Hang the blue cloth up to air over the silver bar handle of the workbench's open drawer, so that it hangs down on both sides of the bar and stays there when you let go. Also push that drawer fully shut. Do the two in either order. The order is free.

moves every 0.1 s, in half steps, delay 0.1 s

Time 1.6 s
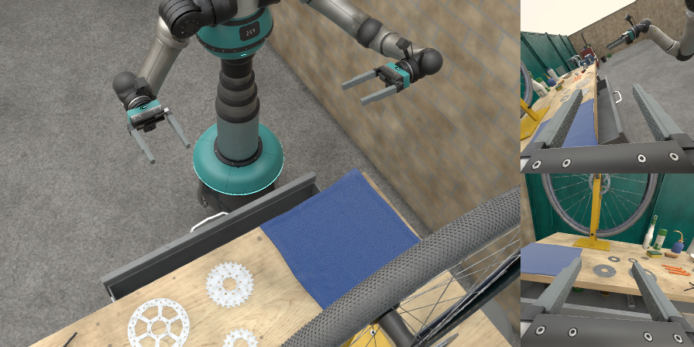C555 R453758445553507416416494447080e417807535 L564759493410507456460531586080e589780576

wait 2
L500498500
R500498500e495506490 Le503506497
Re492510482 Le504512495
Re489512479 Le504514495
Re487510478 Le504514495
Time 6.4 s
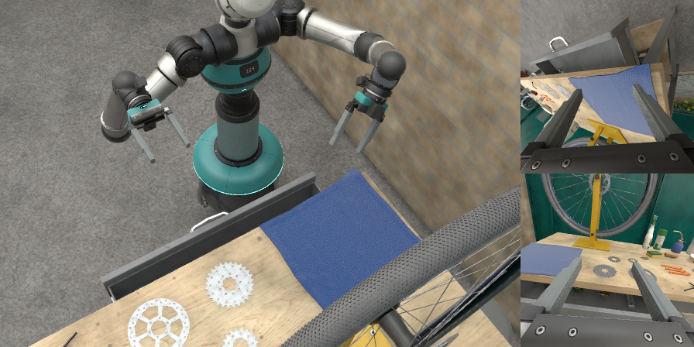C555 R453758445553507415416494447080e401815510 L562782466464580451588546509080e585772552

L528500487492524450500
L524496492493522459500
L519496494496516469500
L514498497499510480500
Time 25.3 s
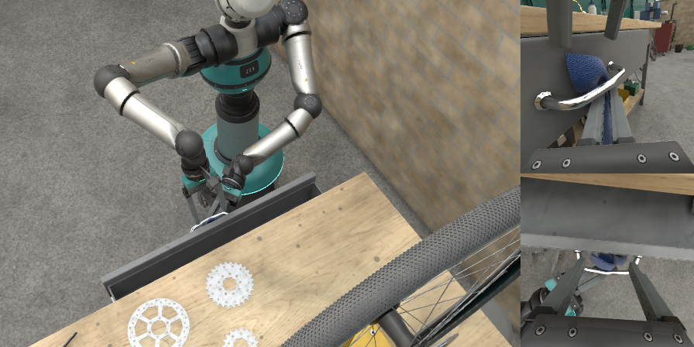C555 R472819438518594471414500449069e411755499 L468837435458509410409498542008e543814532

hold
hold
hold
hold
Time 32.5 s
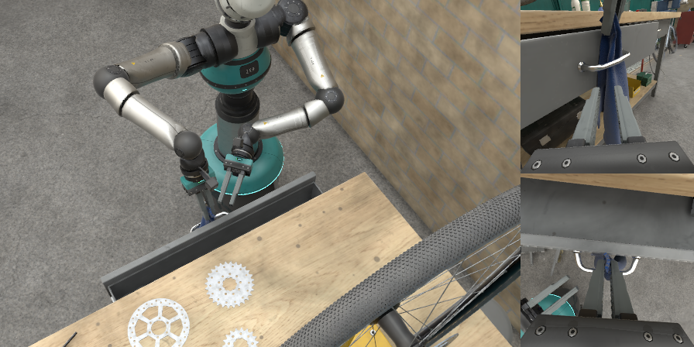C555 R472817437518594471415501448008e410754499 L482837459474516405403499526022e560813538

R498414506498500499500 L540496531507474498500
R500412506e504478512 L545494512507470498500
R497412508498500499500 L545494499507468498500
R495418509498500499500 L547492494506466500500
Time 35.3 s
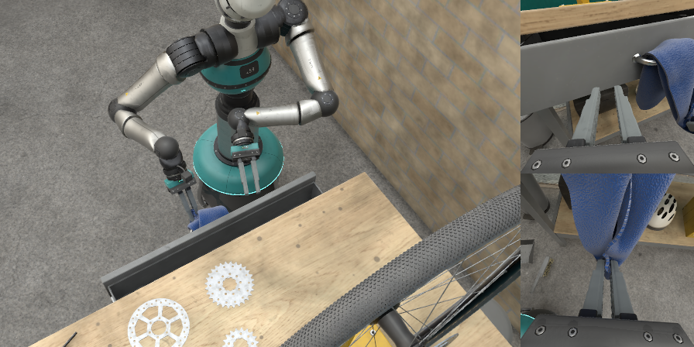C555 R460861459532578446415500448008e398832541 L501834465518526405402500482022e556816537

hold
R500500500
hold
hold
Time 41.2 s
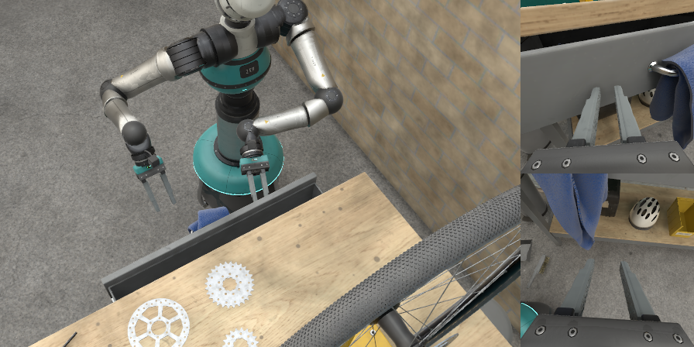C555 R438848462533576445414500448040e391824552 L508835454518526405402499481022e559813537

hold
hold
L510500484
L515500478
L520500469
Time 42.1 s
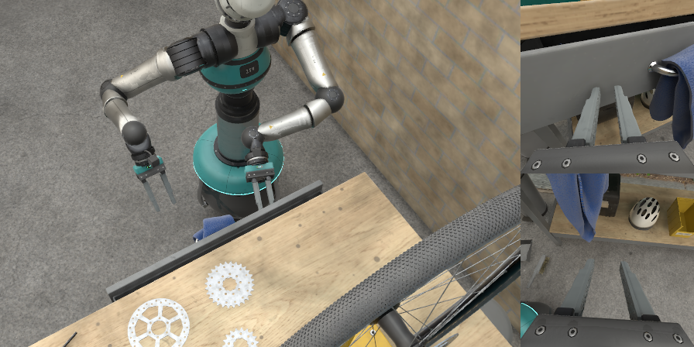C555 R438848462533576445414500448040e391824552 L512835447518525405402499481022e560812537

L532500448
L532500448
L531498450
L528500451
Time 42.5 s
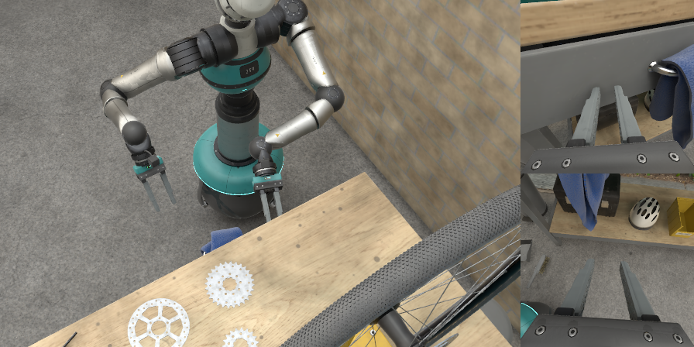C555 R438848462533576445414500448040e391824552 L518835437518525405402499481022e559810536

L527500455
L523500461
L517498470
L511498483
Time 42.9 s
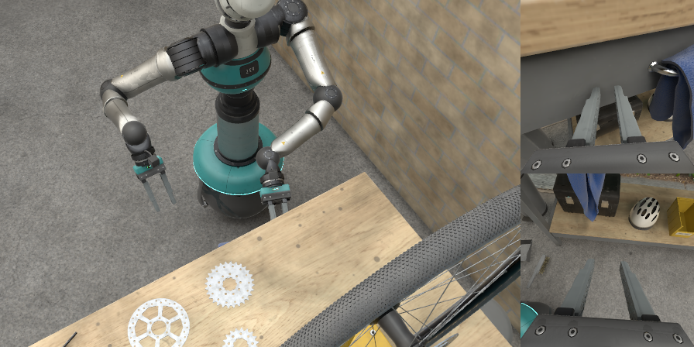C555 R438848462533576445414500448040e391824552 L523835428518526405402500481022e557808534

hold
hold
L505498493
L506498489
L509498486
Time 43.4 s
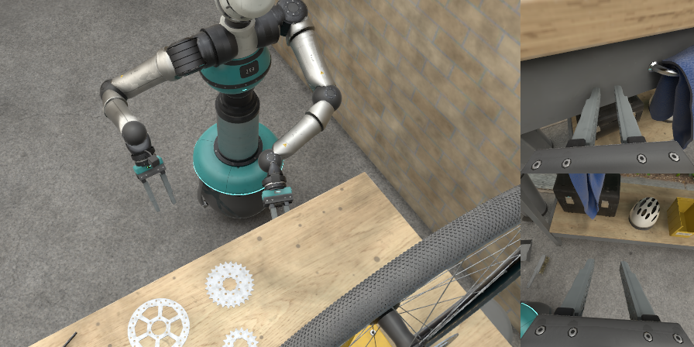C555 R438848462533576445414500448040e391824552 L524835426518526405402499481022e557808534

L510498484
L510498484
L510498484
L509498486
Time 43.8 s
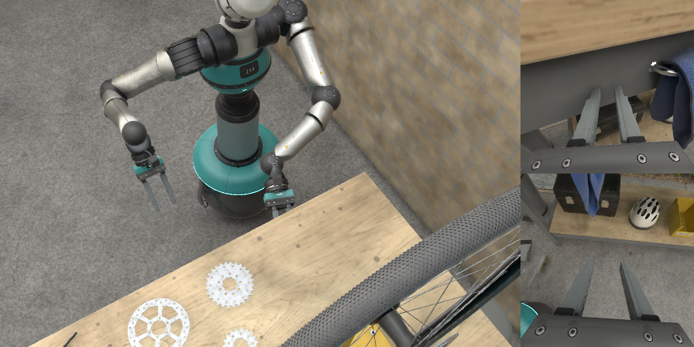C555 R438848462533577445414500448040e391824552 L526835424518526405402500481022e556807533

L507498488
L506500489
L507500488
L501502498500500500500
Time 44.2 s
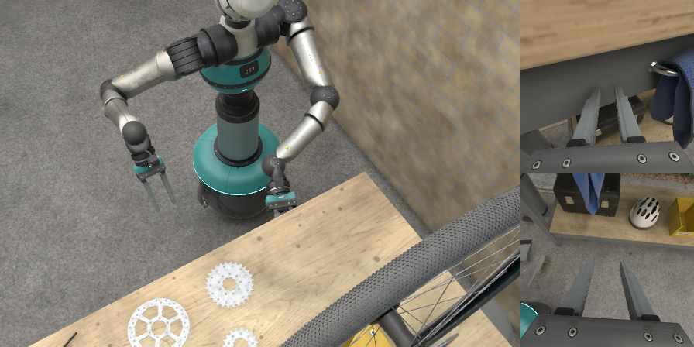C555 R438848462533576445414500448040e391824552 L527835422518526405402500481022e555807533

L501500498
hold
hold
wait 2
L499498502500502500526
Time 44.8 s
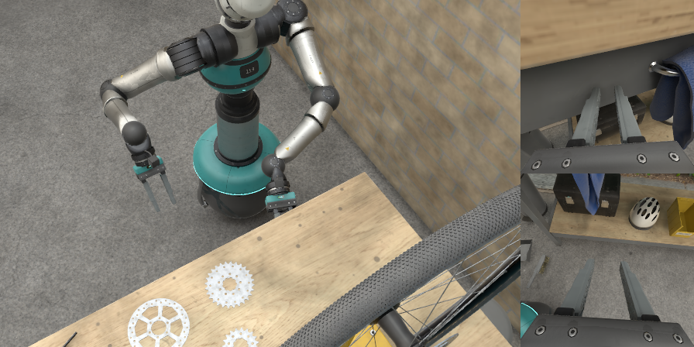C555 R438848462533577445414500448040e391824552 L527835422519526405402500481022e555807533

L491496518500504500500
L483496541502504501500
L469494563504506499500
L461492577504506499500
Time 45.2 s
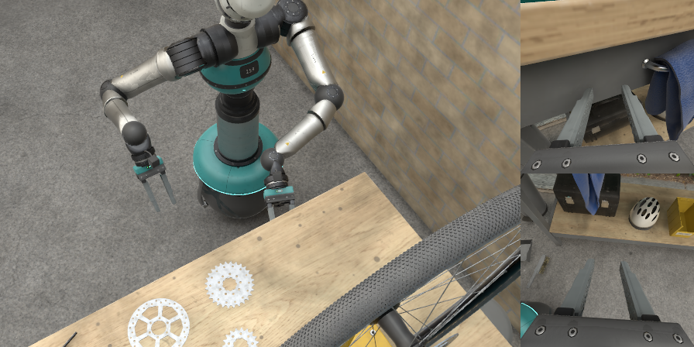C555 R438848462533577445414500448040e391824552 L524834428516527405401499483048e559807534

L461492584504508499500
L462494582504508499500
L468494569504506501500
L475496551502504501500
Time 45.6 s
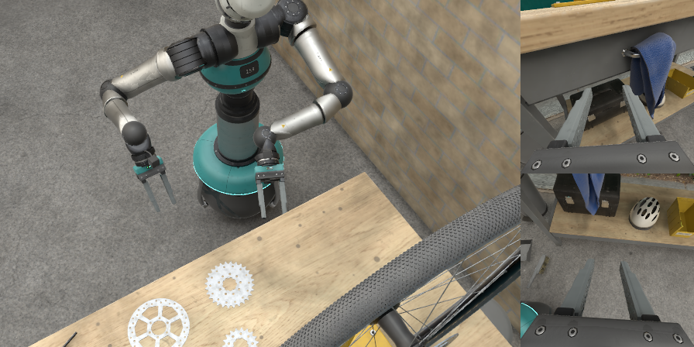C555 R438848462533577445414500448040e391824552 L516832446510530405401500489048e566808539

L486498527
hold
hold
L500502500
hold
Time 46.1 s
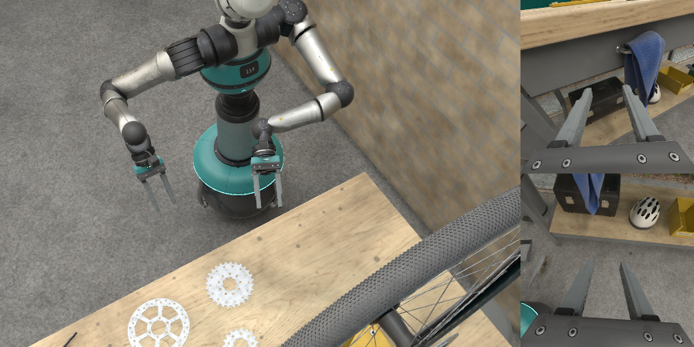C555 R438848462533577445414500448040e391824552 L513831451509530405400500490048e567809540

L500500500
hold
hold
hold
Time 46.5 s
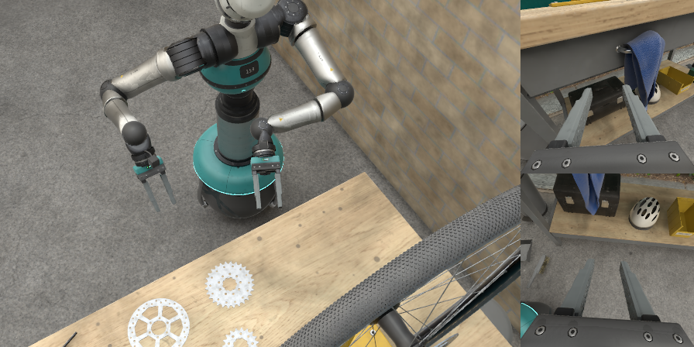C555 R438848462533577445414500448040e391824552 L513831451509530405400500490048e567809540

hold
hold
hold
hold
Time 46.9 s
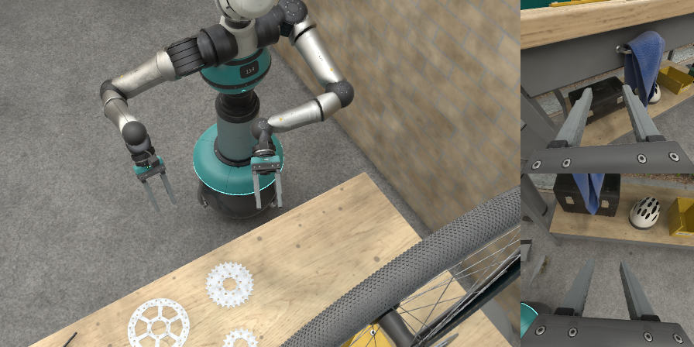C555 R438848462533577445414500448040e391824552 L513831451509530405400500490048e567809540

done
